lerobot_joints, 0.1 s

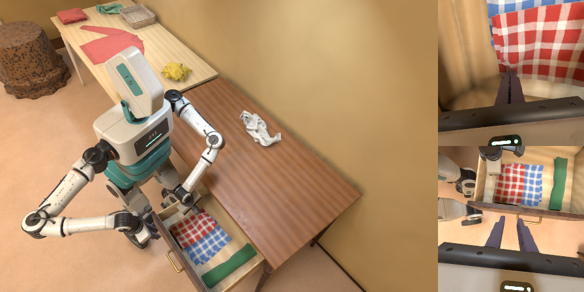R joints 76 82 -78 126 -82 71 -30, 371 -261 873, 10 35 -93, 95 -30 -1, 30. L joints 80 -4 -123 85 -102 74 87, 369 21 652, 8 27 -96, -16 -94 -28, 2. Torso joints 305. Base. Camera 876 -538 2118, -36 53 -77, 80 60 3
{"right_j1.pos": 76.0, "right_j2.pos": 81.7, "right_j3.pos": -78.3, "right_j4.pos": 125.6, "right_j5.pos": -81.7, "right_j6.pos": 70.7, "right_j7.pos": -30.5, "right_grip.pos": 24, "left_j1.pos": 79.7, "left_j2.pos": -4.1, "left_j3.pos": -122.9, "left_j4.pos": 85.3, "left_j5.pos": -102.5, "left_j6.pos": 73.9, "left_j7.pos": 86.5, "left_grip.pos": 2, "t1.pos": 304.6, "forward.pos": 0.0, "left.pos": 0.0, "turn_left.pos": 0.0}

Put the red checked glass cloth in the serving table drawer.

{"right_j1.pos": 76.0, "right_j2.pos": 81.7, "right_j3.pos": -78.3, "right_j4.pos": 125.6, "right_j5.pos": -81.7, "right_j6.pos": 70.7, "right_j7.pos": -30.4, "right_grip.pos": 24, "left_j1.pos": 79.2, "left_j2.pos": -5.0, "left_j3.pos": -124.1, "left_j4.pos": 83.8, "left_j5.pos": -102.2, "left_j6.pos": 74.7, "left_j7.pos": 82.3, "left_grip.pos": 0, "t1.pos": 304.7, "forward.pos": 0.0, "left.pos": 0.0, "turn_left.pos": 0.0}
